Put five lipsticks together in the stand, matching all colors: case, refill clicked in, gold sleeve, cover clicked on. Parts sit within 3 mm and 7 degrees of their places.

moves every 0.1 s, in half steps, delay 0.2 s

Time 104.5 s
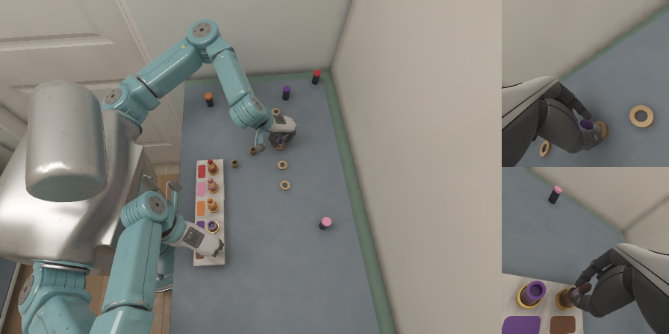C564 R472682280500600500589500455002t512535623i522559625m506545563e451614222 L523691364500600500408500460013t515473625i516434626m506457574e467642420

Rt502493501i496506500m500499507
Ri494505500m500498508
Rt501497501m500499507
Ri497501500m500500505
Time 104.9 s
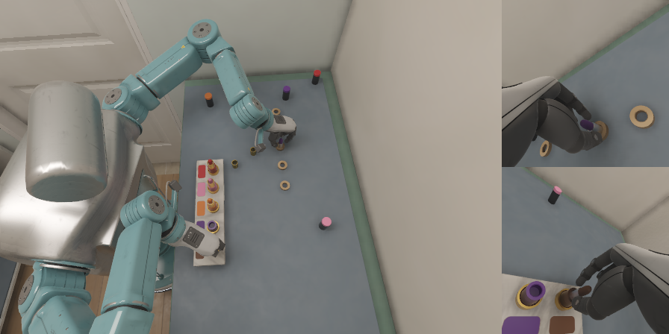C564 R472681280500600500589500455009t514530624i521564625m506544566e451614222 L523691364500600500408500460013t515473625i516434626m506457574e467642420

Rt501499500i498500500
hold
hold
R500500498t500497500i499502500
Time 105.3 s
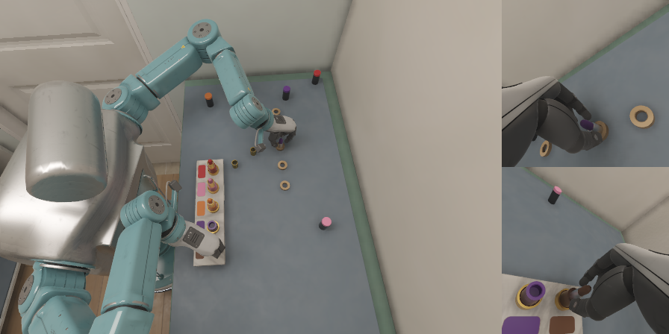C564 R472681280500600500589500455013t515527624i516567625m506543574e451614222 L523691364500600500408500460013t515473625i516434626m506457574e467642420

Rt500503500i499497500
R500498498t500505500i500495500
hold
R500500500t500505500i501494500
Rt500504500i500495500
